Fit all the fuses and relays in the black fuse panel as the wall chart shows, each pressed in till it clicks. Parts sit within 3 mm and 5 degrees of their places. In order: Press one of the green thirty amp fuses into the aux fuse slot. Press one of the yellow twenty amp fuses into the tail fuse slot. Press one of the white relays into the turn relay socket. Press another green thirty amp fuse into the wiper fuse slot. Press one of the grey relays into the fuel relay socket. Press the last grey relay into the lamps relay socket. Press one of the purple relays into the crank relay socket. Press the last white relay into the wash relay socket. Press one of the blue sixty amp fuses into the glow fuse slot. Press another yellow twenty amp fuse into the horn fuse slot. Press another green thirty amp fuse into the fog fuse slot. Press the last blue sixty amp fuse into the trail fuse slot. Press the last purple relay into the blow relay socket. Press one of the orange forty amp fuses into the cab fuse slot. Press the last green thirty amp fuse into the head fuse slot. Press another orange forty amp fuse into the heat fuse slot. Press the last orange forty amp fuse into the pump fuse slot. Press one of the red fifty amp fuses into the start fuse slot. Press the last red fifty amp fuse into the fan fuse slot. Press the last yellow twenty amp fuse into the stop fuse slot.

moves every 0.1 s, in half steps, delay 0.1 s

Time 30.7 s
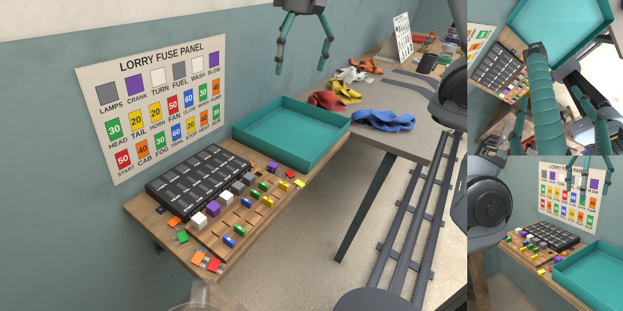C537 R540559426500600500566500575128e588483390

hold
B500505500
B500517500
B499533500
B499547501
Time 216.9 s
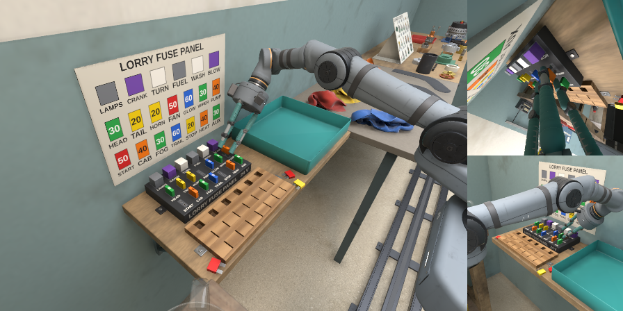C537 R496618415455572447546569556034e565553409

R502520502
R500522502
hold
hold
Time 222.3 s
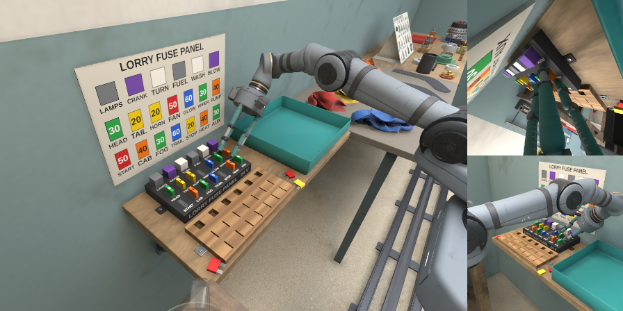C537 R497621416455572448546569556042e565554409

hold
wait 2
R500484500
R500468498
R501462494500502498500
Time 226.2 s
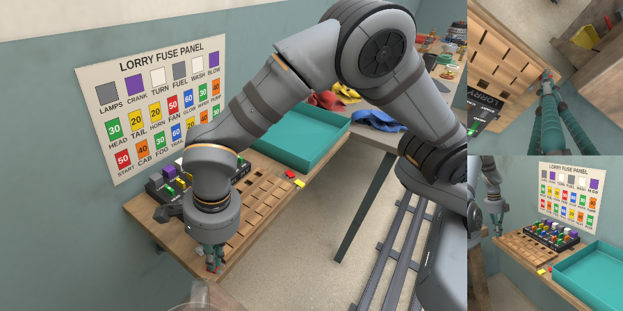C537 R491632326499600500574501433001e536521332

R485508496500460502500
R487508496500468502500
R493508497500482500500
hold
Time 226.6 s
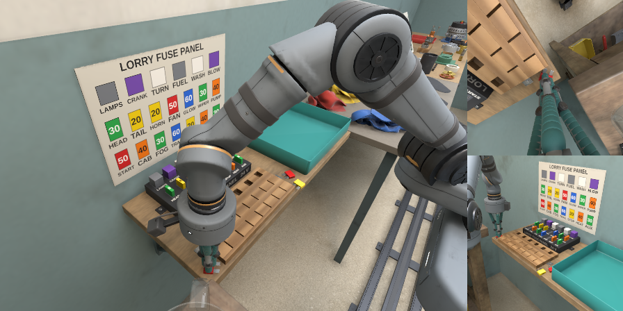C537 R489632325499600500588501452001e535522332

hold
R498488498500498500500
R496470499500494500538
R494462501500482500500
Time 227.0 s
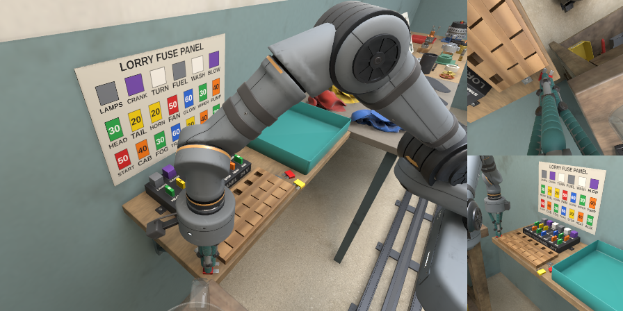C537 R488630325499600500590501456001e536520332

R494466501500468500500
R488480500500452500500
R484496498500444500500
R488512500500454500500
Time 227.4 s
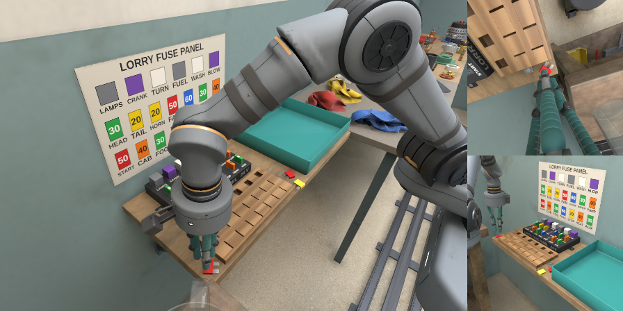C537 R486624325499600500598501482028e536519332

R492520499500470500500
R498522500500484500500
R498520500
R500514500
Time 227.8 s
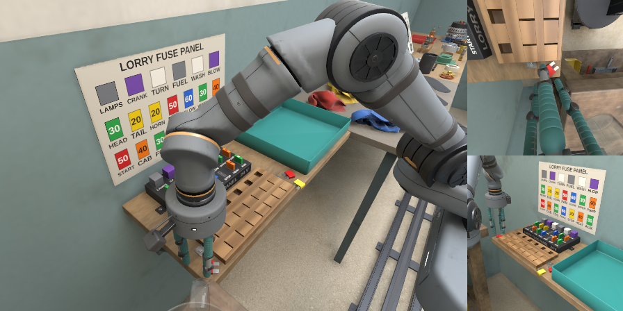C537 R485628325499600500600501502044e534522332

hold
hold
R500500500
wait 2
R500504500500502500500
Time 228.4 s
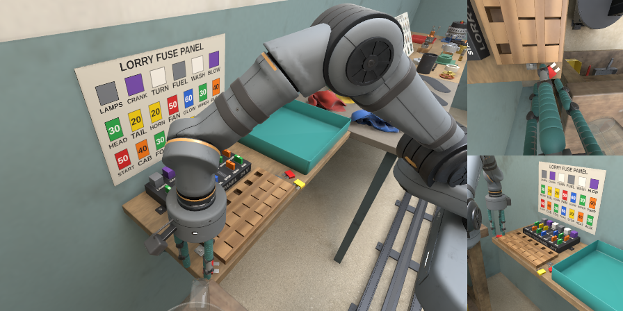C537 R485629325499600500600501502044e534522332

R500508502500504500500
R500514502
R500516500500502500490
R500514500
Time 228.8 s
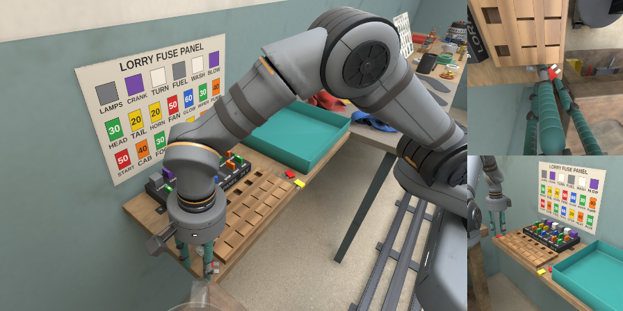C537 R485632325499600500600501500044e533523332

hold
R500502500
hold
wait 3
R500486500
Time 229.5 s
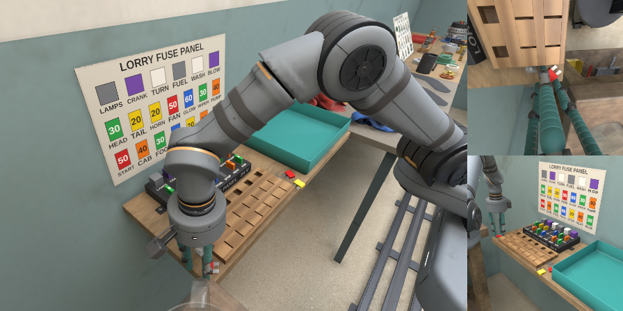C537 R485633325499600500600501500035e533524332

R500468502
R495444507498494502500
R490432512495488505500
R479444525488478512500
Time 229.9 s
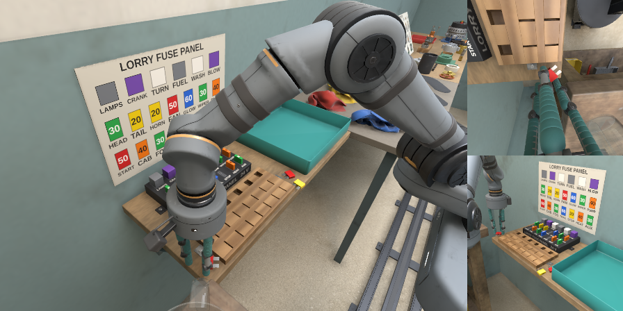C537 R484624326497600499600503503035e537519334

R471466536482468517500
R464484545479460523500
R462496546478458527500
R462500546478456531500
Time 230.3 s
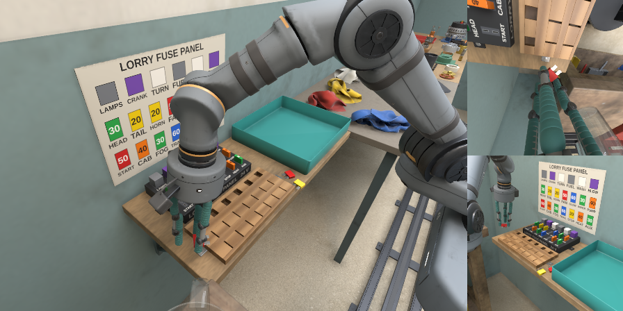C537 R478617334486598484595518526035e541518347

R462502546481456535500
R462502546483458537500
R462502546483460539500
R464502544485464538500
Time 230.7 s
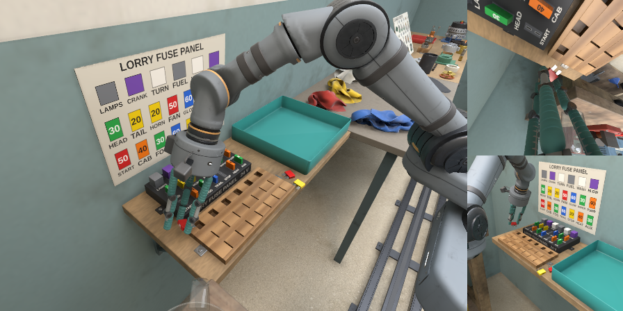C537 R470618344470589465574545550035e543526362

R467502541489470536500
R476506528493480525500
R484512516496488515500
R493518507
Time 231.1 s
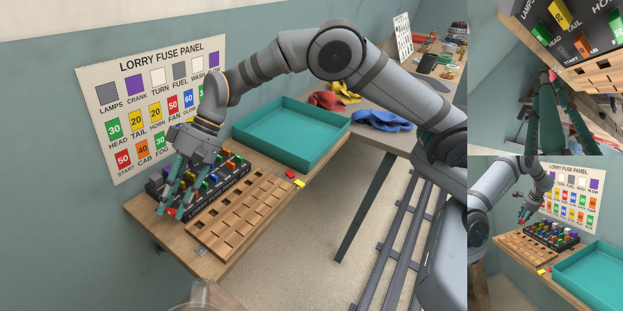C537 R464619351460579453552562559035e543534371

R498518502e503520506
R500510500500500502500e505516503
R500504500e502502500
Re500500500
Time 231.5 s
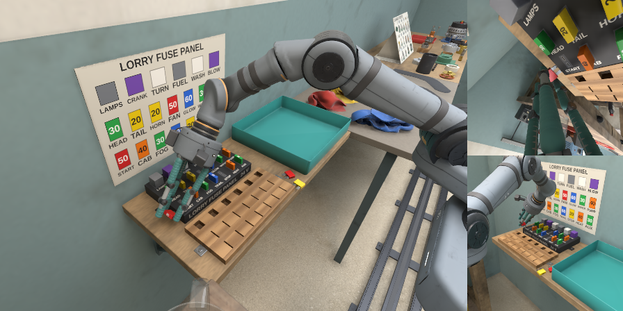C537 R463621352459578452550563560035e544537372

hold
hold
hold
hold
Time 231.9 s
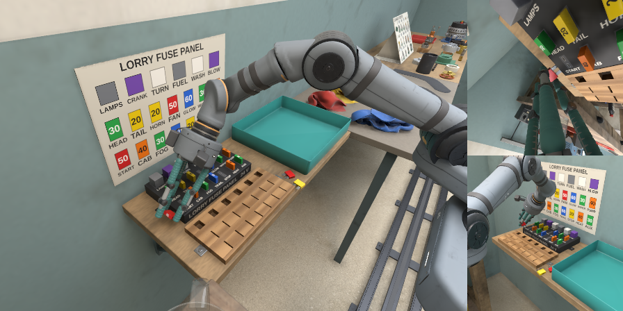C537 R463622352459577452549563560035e543537372

R505498505
R507494509
R510492513
R510492513
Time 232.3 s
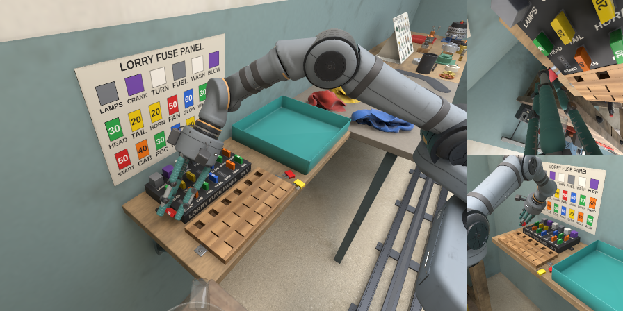C537 R464620353459577452549563559035e545537373

R512494514
R512494514
R510496513
R507498509500500498490
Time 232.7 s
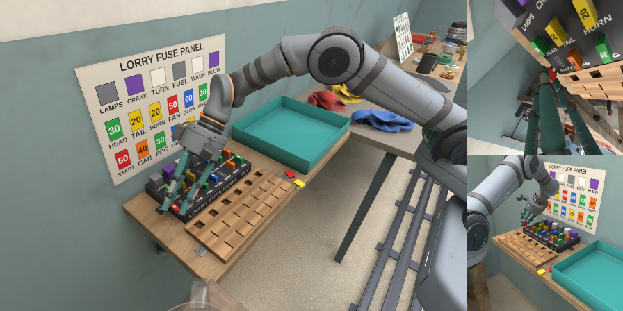C537 R467619356459577452549563560035e546535374

hold
R500500500
hold
hold
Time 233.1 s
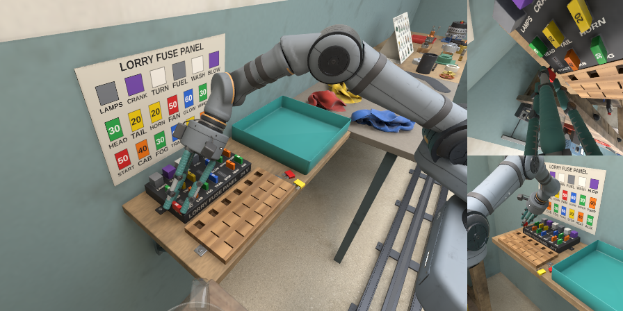C537 R467619356460578451550563559034e546535374

hold
hold
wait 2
R500488500
R500476502
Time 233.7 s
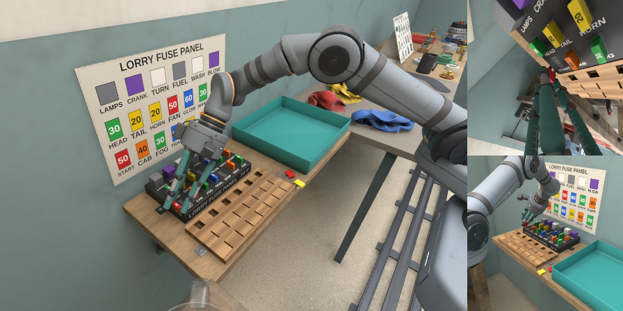C537 R467618356459577451550563559034e547535374

R504478516496500503500
R506488529493500507500
R509498537493500507500
R508500531493500505500
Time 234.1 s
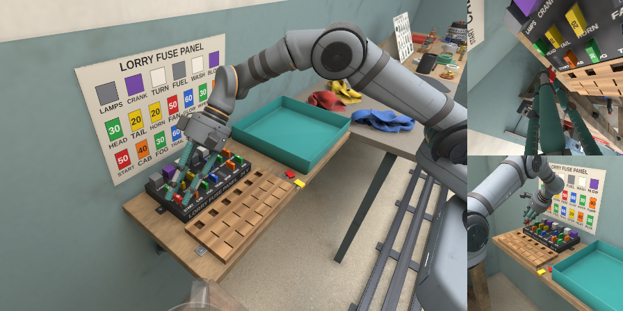C537 R469615362457574449548567557034e549535378

R505504518
R501508506
hold
R500502498
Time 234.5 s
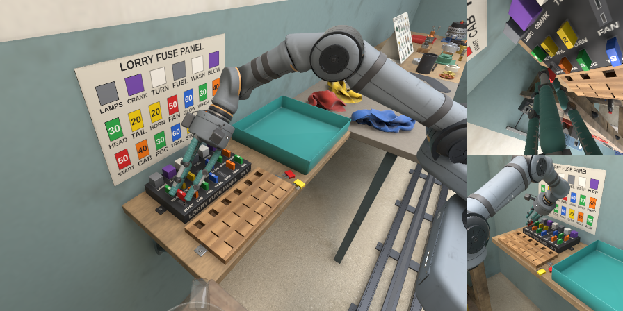C537 R469616364456573448547568556034e550537381

R500502498
hold
hold
hold
hold
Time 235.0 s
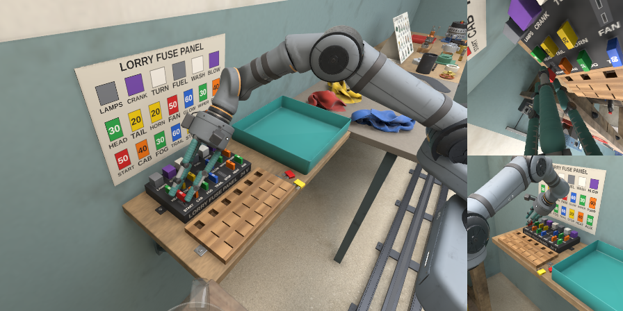C537 R469617364456573448547568556034e550537380

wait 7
R502502502
R502506502502500500500
R502510502
R500512500
R500514500
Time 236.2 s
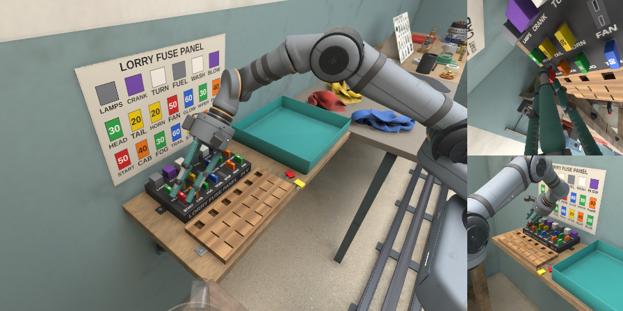C537 R469618364456573448547568557034e550537380

R500516500
hold
hold
hold
